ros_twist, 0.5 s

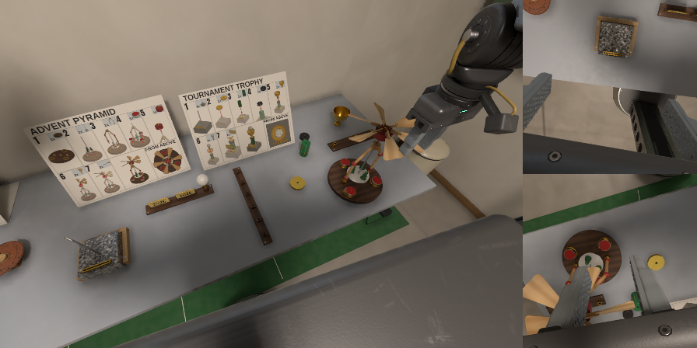R 325 -424 1152, 0 -1 -100, -5 100 -1, 40. L 471 423 1249, 0 0 -100, 0 -100 0, 110. Base. Head -17 54. Camera 120 -22 1491, 56 -17 -81, -30 -96 0

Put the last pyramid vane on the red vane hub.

finished: true
